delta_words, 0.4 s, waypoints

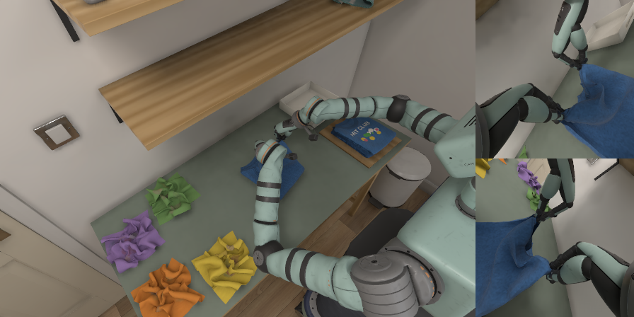R 115 788 710, -3 98 18, -99 -5 12, 0, tips 11 38 104, 19 44 106, 3 36 104. L 34 783 621, -4 99 13, 30 14 -94, 0, tips 14 -39 105, 19 -44 106, 3 -38 105. Base. Camera 1720, -5 78 62, 100 7 0

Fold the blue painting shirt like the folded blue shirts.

R right 0 open 1t507534479i497476486m502490493 L right 0 tipaway 0t505464477i494528484m502513492 B500500500
